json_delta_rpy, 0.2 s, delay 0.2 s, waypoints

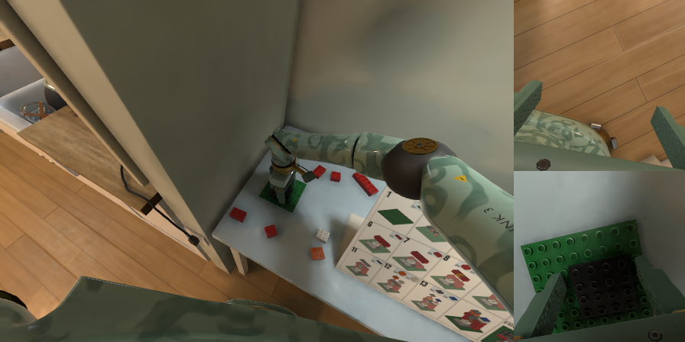R 495 -32 778, -7 -19 -98, -94 35 0, 71. L -59 315 513, -20 30 -93, 84 55 0, 110. Base. Camera 140 12 1361, 58 10 -81, 16 -99 0

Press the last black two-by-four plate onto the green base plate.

{"right": {"position": {"x": 1.0, "y": 2.8, "z": -2.1}, "rotation": {"roll": 10.5, "pitch": -3.6, "yaw": -0.4}}, "left": {"position": {"x": -0.5, "y": 0.3, "z": 0.0}}, "base": {"forward": 0.1, "left": 0.0, "turn_left": 0.0}}
